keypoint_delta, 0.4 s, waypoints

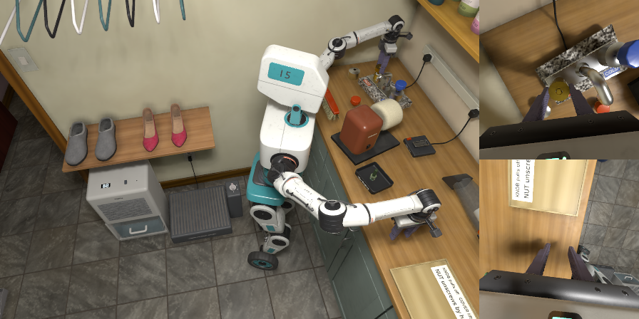R 547 1202 521, 0 100 0, -99 0 -17, 47. L 711 1183 1484, 0 100 0, -4 0 -100, 51. Base. Camera 1310, -4 80 60, 100 5 0

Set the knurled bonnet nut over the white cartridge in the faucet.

R500500500500500500500500500 L499532500502501509500501489 B500500500
